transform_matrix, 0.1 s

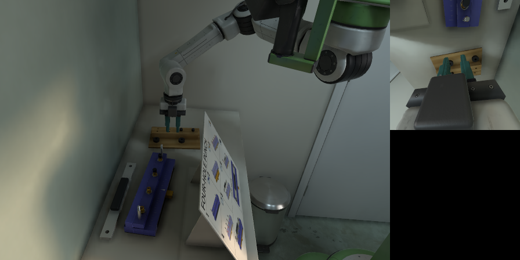R 816 69 131, 0 0 -100, 86 52 0, 28. Base. Camera 304 832 769, 39 -72 -57, -86 -51 5
matrix: -0.518 0.855 -0.005 0.816 0.855 0.518 0.003 0.069 0.005 -0.002 -1.000 0.131; gripper: 0.028
base: 0.000 0.000 0.000

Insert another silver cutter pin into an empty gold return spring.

matrix: -0.526 0.851 0.003 0.833 0.851 0.526 0.000 0.007 -0.002 0.003 -1.000 0.122
